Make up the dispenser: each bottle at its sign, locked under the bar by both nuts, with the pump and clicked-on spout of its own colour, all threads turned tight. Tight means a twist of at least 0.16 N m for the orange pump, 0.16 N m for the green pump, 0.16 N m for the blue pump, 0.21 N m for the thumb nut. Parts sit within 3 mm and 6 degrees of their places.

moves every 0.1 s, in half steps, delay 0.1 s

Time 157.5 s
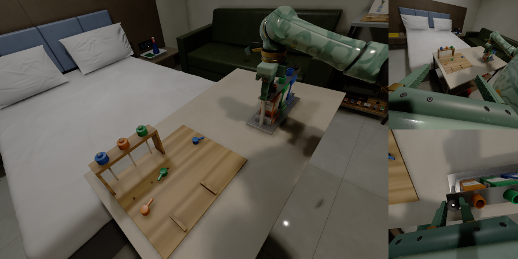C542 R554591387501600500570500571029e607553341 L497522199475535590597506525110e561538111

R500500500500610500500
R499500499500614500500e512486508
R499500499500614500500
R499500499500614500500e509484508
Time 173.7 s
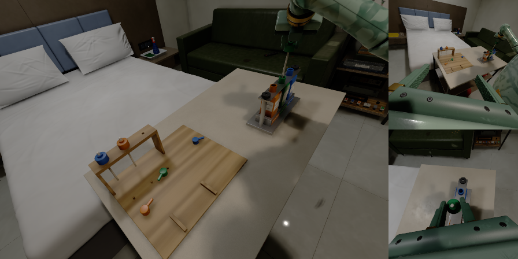C542 R577562413522579557594500465031e616547340 L497522199475535590597506525110e561538111

R500586500e504520472
R500574500
R500554500
R501528499
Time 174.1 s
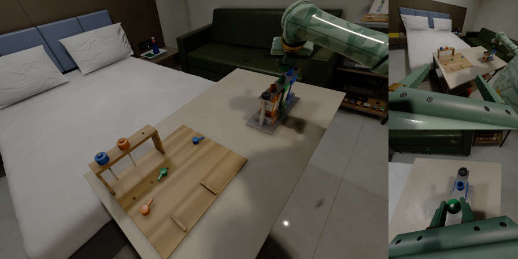C542 R577579413522579557593499464031e617551335 L497522199475535590597506525110e561538111

R501510499
hold
hold
hold
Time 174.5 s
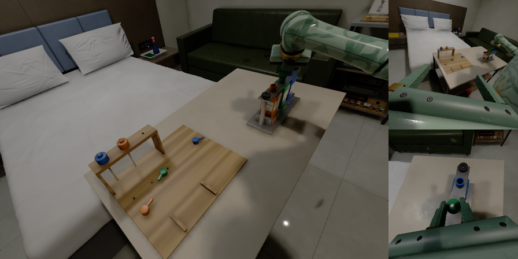C542 R577583413522579557594500465031e617551334 L497522199475535590597506525110e561538111

R499502499
R500506497
R500506497
R500506500
R500506500499500501500
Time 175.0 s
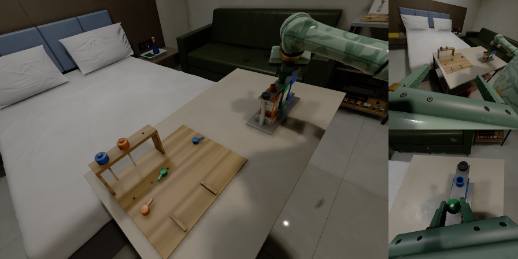C542 R577584413522579557594500465031e617552333 L497522199475535590597506525110e561538111

R500506500
R500508500
R500508500
R503508500
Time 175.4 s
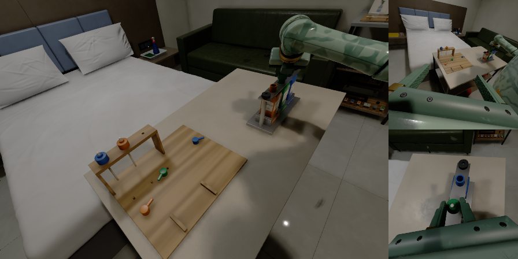C542 R576586413521580556594500465031e617552333 L497522199475535590597506525110e561538111

R503508500
R500506500
hold
hold
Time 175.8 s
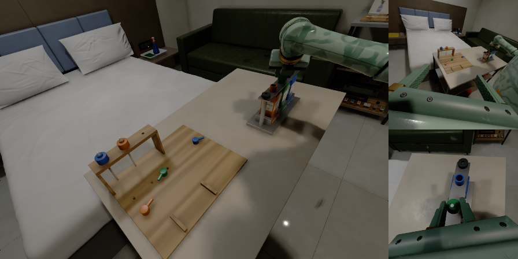C542 R577586413522580556594500465031e617552333 L497522199475535590597506525110e561538111

hold
R500500500
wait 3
R500500500500500500514
hold
hold
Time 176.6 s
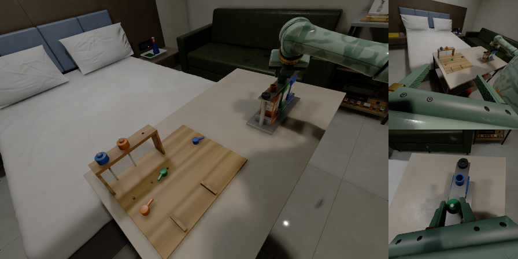C542 R577587413522580556594500465045e617552333 L497522199475535590597506525110e561538111

hold
R500500500496500502500
R500504500485500505500
R500504500475500510500
R500504497467500513500
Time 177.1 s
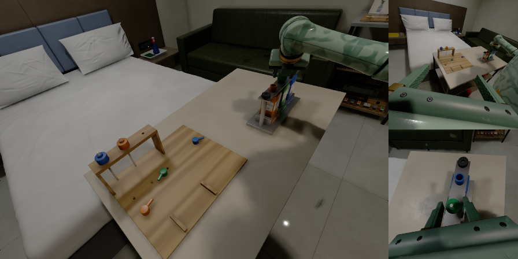C542 R577587413520583553594499465045e617552334 L497522199475535590597506525110e561538111

R500504494464500513500
R498502496464500513500
R498502496467500513500
R497502494467500513500
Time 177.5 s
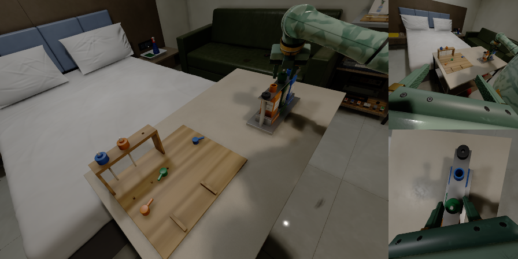C542 R576588412512595530594499465045e614549340 L497522199475535590597506525110e561538111

R500500494465500511500e483482530
R498498496467500513500
R497498497472490510500
R500498500486464503500
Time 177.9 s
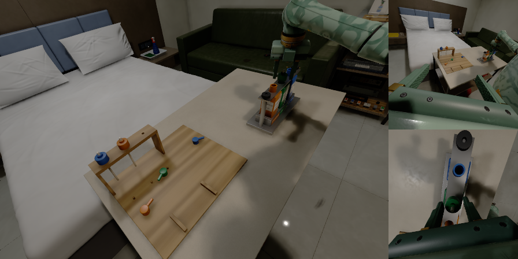C542 R576588411503600506594500465045e611545346 L497522199475535590597506525110e561538111

R501500499497440500500
R501500499500430500500
R500500500500440500500e493508499
R500500500500466500500
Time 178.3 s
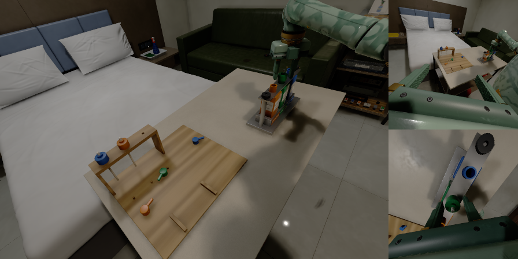C542 R576588411500600500600500501045e610544348 L497522199475535590597506525110e561538111

hold
hold
hold
R499500501500500500460
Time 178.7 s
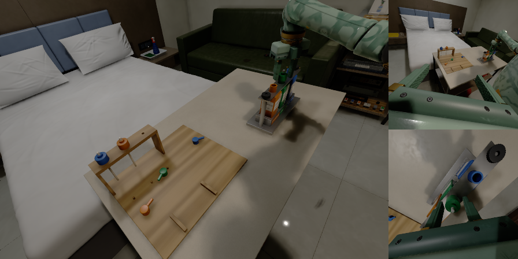C542 R576588411500600500599500516045e609545348 L497522199475535590597506525110e561538111

R499502501500500500460
R500500500500500500468
R500500500
R500500500500508500500
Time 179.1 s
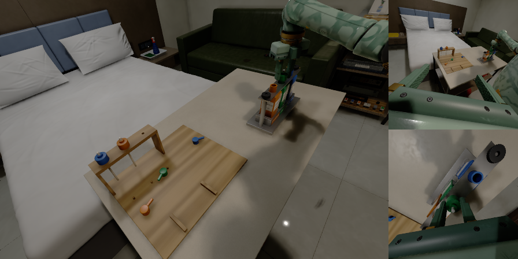C542 R576588411500600500599500516031e609545348 L497522199475535590597506525110e561538111

R500500500500548500500
R500500500501590501500e504496501
R500500500501610501500
R500500500501614501500
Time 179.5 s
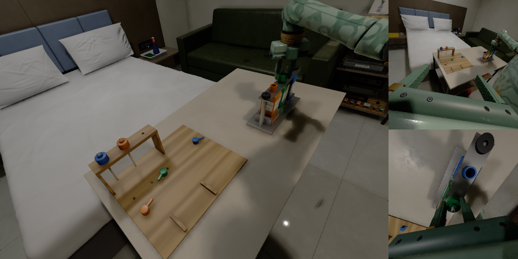C542 R576588411501600500596499473031e610543348 L497522199475535590597506525110e561538111

R499502501501616501500e504494501
R499502501501616501500
R499502501501616501500
R500502500501616501500e508492500
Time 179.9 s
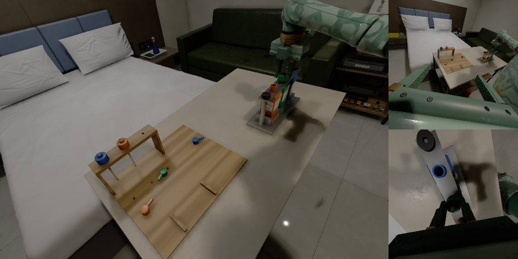C542 R576588411501600500554499416031e611542349 L497522199475535590597506525110e561538111

R500502500501616501500
R500502500501616501500e507496498
R500502500501616501500
R500502500501616501500
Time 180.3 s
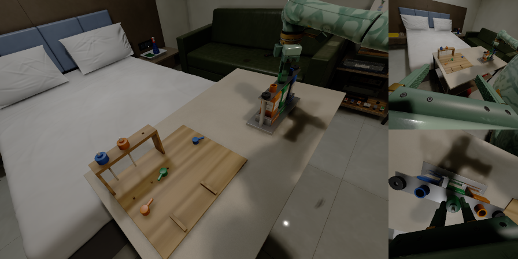C542 R576588411501600499473500404031e613539349 L497522199475535590597506525110e561538111

R500502503501616501500e507490501
R500502503501616501500
R500502500503614500500e506494500
R500502500503614500500e497512494
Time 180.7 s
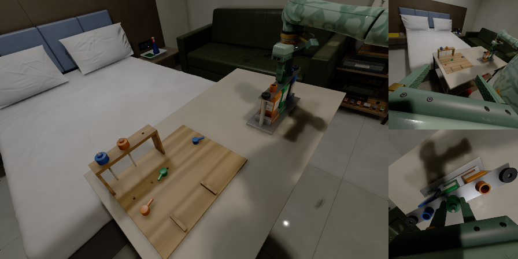C542 R575588411500600499406500465031e615536350 L497522199475535590597506525110e561538111

R501502501501616501500e494514495
R501502501500616500500
R500502500500616500500e506490503
R500502500500608500512
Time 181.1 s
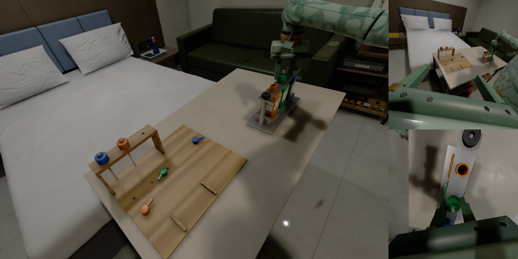C542 R575588411500600500411500546031e614536350 L497522199475535590597506525110e561538111

R500502500500570500500
hold
hold
R501498499501492499500
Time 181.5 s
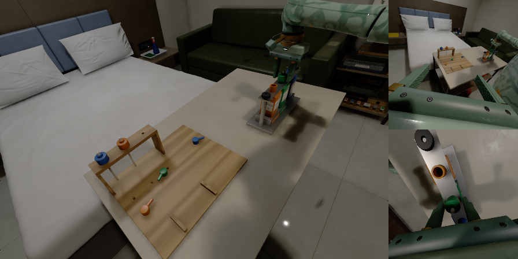C542 R575589411500600500437501578043e615535350 L497522199475535590597506525110e561538111

R501498499501454499500e496510496
R501500501500412500500
R499500501500388500500
R500500500500384500500e493514496
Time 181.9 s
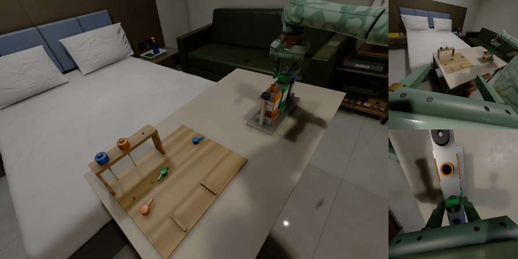C542 R576589411501600500416500554043e614537350 L497522199475535590597506525110e561538111

R500498500499384499500
R500498500499384499500e491514498
R500498500501384499500
R500500500500386500500
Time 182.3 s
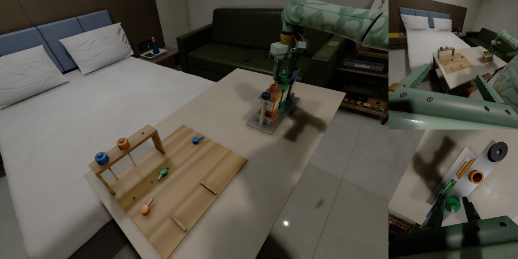C542 R575589411500600500404500474043e613539349 L497522199475535590597506525110e561538111

R503500500499386499500e490512496
R501500501500384500500
R500500500501384499500
R500500500501384499500e493510496
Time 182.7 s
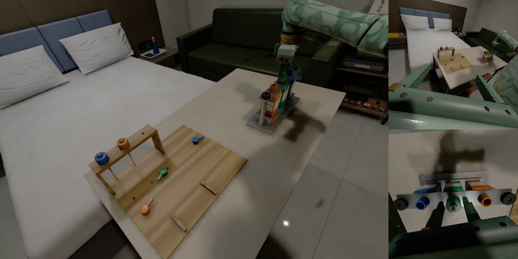C542 R576589411500600500455500411043e611542348 L497522199475535590597506525110e561538111

R501500499500384497500
R501500499499384499500
R500500500500384500500e491512498
R500498500500386500500
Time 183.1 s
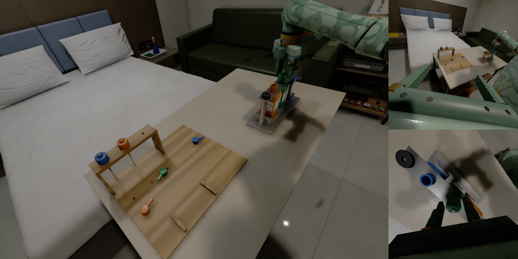C542 R576589411501600500536500407043e610543348 L497522199475535590597506525110e561538111

R500500500501386499500
R500498500501384499500e491508498
R500500500500384500500
R500500500499392499500e491508498
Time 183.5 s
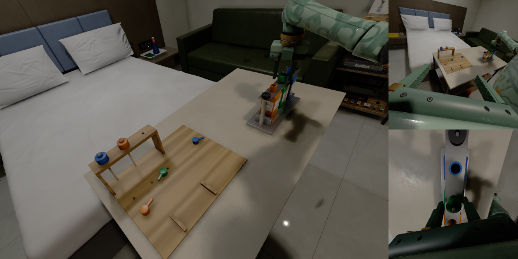C542 R575589411500600500597500474043e608546347 L497522199475535590597506525110e561538111

R501500501500432500500
R500498500500474500500
hold
hold
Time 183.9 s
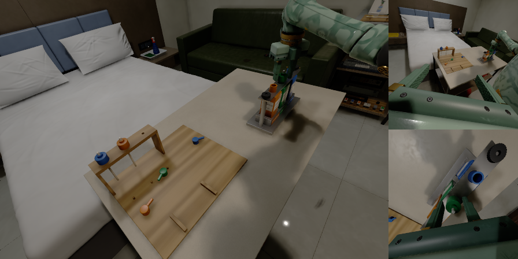C542 R576589411500600500599500515043e607546347 L497522199475535590597506525110e561538111

R500500500500500500460
R500500500500500500460
R500500500500500500465
hold
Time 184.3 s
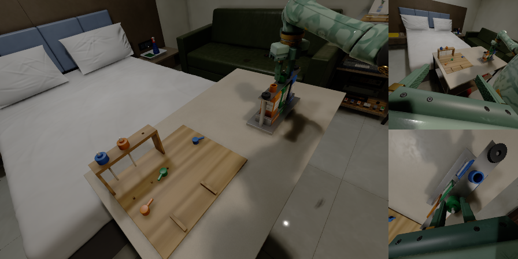C542 R575589411500600500599500515032e607546347 L497522199475535590597506525110e561538111

R500500500500508500500
R500500500500546500500
R501500501500588500500e504496501
R500500500501610501500
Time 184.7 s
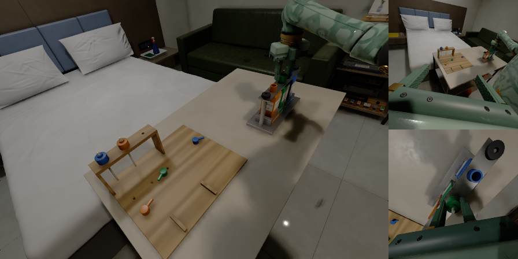C542 R575589411500600500600500502032e608546347 L497522199475535590597506525110e561538111

R500500500501616501500
R500500500501616501500e504496501
R499500501501616501500
R499500501501616501500
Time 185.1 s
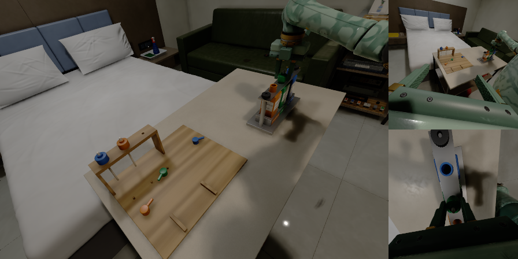C542 R576589411501600500562499422032e609544348 L497522199475535590597506525110e561538111

R500500500501616501500e507492501
R500500500500616503500
R500500500500616503500
R499500501501616501500e506494500
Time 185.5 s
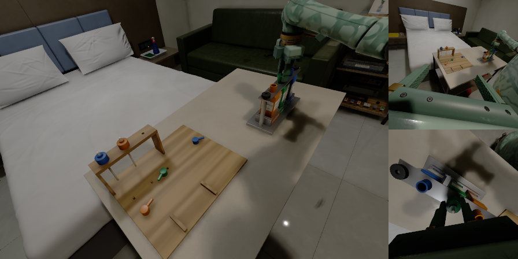C542 R576589411501600500483500401032e611542348 L497522199475535590597506525110e561538111

R499500501501616501500
R499500501501616501500
R500500500501614501500e507494501
R500500500501614501500
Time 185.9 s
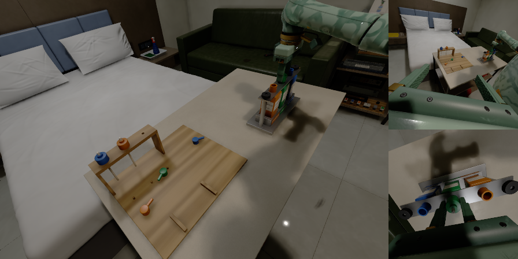C542 R576589411501600500422500438032e612540349 L497522199475535590597506525110e561538111

R500500500501616501500
R500500500501616501500e506492503
R500500500501616501500
R500500500501616501500
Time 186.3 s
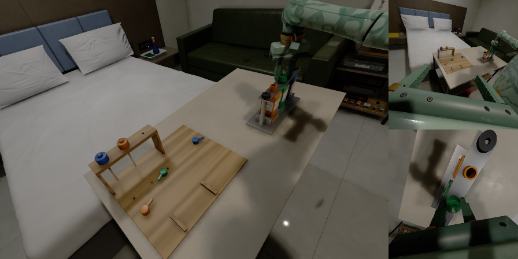C542 R576589411501600500401501516032e614538349 L497522199475535590597506525110e561538111

R500500500501608501511e506492503
R500500500500570500500
hold
hold
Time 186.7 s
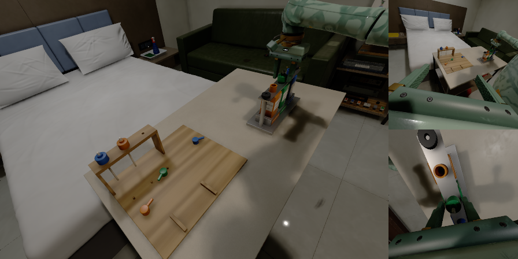C542 R576589411501600500436500577043e615537350 L497522199475535590597506525110e561538111

R500500500501492501500
R500500500500454500500
R501500501500412500500
R501498501500388500500e491514495
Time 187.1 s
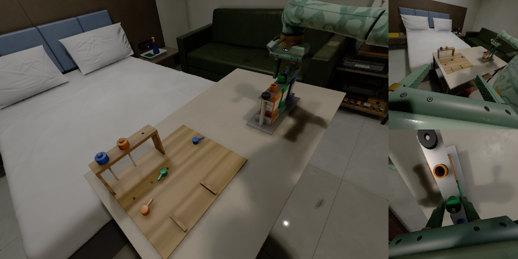C542 R576589411501600500422500563043e614537350 L497522199475535590597506525110e561538111

R500498500500384500500
R500500500500384497500
R500500500500384497500e491512498
R500500500500384500500
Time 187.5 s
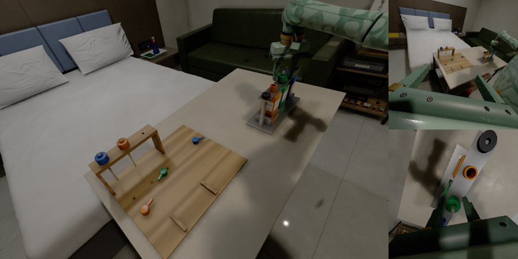C542 R576589411501600500401501484043e613540349 L497522199475535590597506525110e561538111

R500500500500384500500
R501500499500386497500e493512496
R501498499500386497500
R500500500500384500500
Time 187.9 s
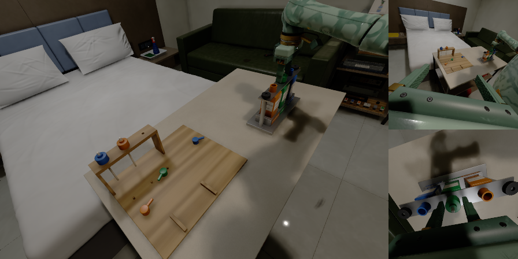C542 R575589411501600500445501416043e611542348 L497522199475535590597506525110e561538111

R500500500500384500500e491510498
R501500501500384500500
R501498501500384497500
R500500500500384497500e491510498
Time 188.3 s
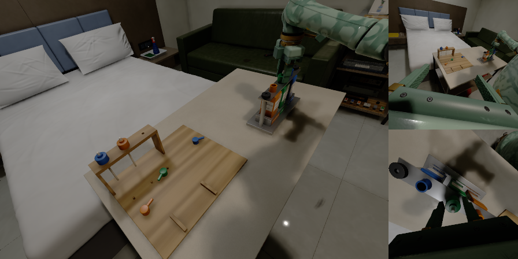C542 R576589411500600500516500401043e610543348 L497522199475535590597506525110e561538111

R500500500500384500500
R500500500500386500500
R500498500500386500500e494508497
R500498500501384499500
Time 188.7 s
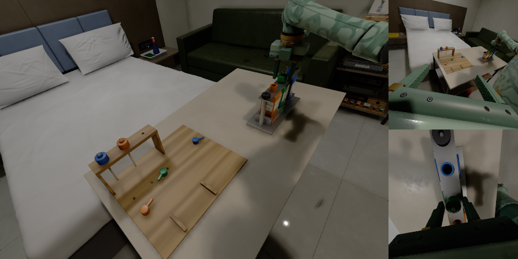C542 R576589411500600500584500446043e609545348 L497522199475535590597506525110e561538111

R501500499501392499500
R500500500500430500500e494506497
hold
R500498500500496500500
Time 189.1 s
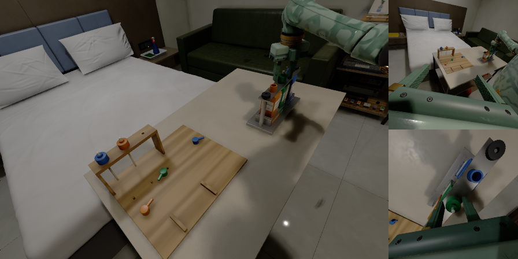C542 R576589411500600500599500514043e608546347 L497522199475535590597506525110e561538111

hold
hold
R501500501500502500460
R501500501500500500460
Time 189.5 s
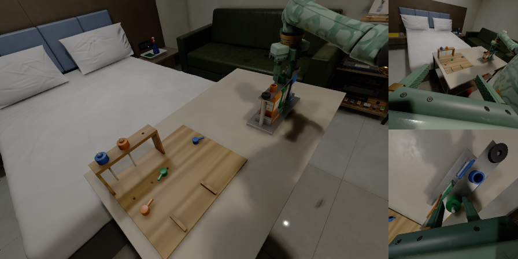C542 R575589411500600500599500516042e607547347 L497522199475535590597506525110e561538111

R500500500500500500468
hold
R500500500500508500500
R500500500500546500500
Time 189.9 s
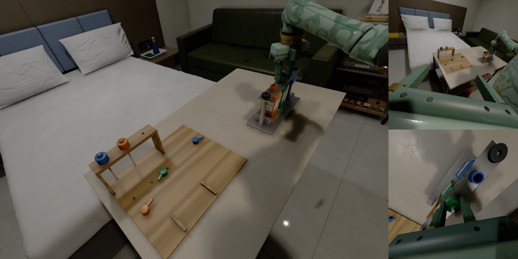C542 R576589411500600500599500515032e608547347 L497522199475535590597506525110e561538111

R500500500500588500500
R500500500500612500500e504496501
R500500500500616500500
R500500500501616501500
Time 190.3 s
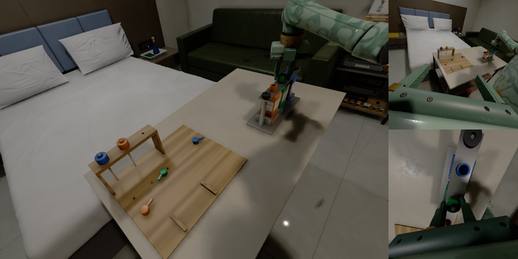C542 R576589411501600500593499463032e608545347 L497522199475535590597506525110e561538111

R500500500501616501500e506494500
R500500500501616501500
R500500500501614501500
R500500500501614501500e506496500
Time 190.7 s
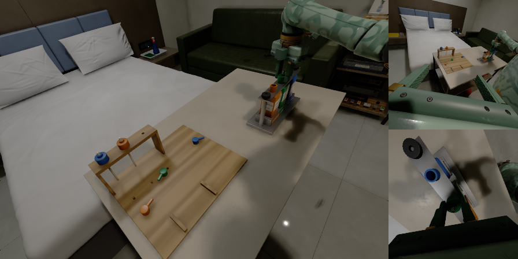C542 R576589411501600500525500403032e610543348 L497522199475535590597506525110e561538111

R499500501501616501500
R499500501501616501500
R501500501501616501500e506494500
R500500500501616501500
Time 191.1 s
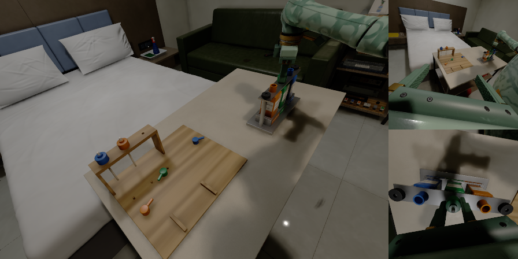C542 R576589411501600499445500416032e611541349 L497522199475535590597506525110e561538111

R500500500501616501500
R500500500501616501500e507494501
R500502500501616501500
R500502500501616501500
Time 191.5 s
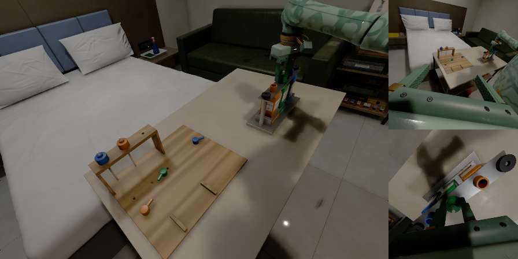C542 R576589411500600499403500475032e612540349 L497522199475535590597506525110e561538111

R501502501501612501500e507492501
R501502501501598501500
R500502500501580499500
R500500500501562499500e501498501
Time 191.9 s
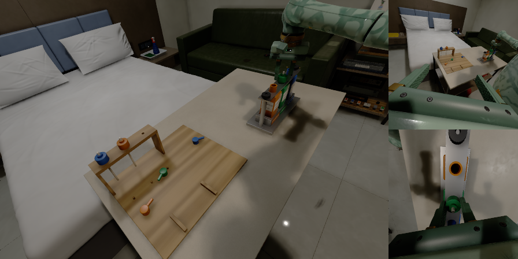C542 R576590411500600500418500557032e614537350 L497522199475535590597506525110e561538111

R500500500500548500500
R501502501500528500500
hold
hold
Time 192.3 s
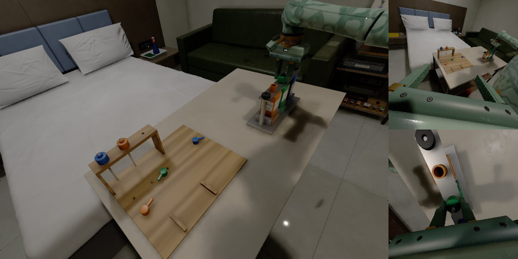C542 R576590411500600499437501578032e614537350 L497522199475535590597506525110e561538111

hold
R499500501503518500500
R499500501503538500500
R499500501500546500500
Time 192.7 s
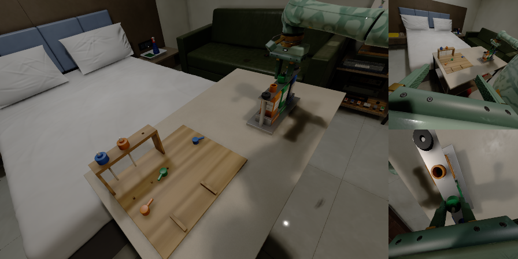C542 R576590411501600500444500583032e615537350 L497522199475535590597506525110e561538111

R501500501500544500500
R500500500501528501500
R500500500501512501500
hold
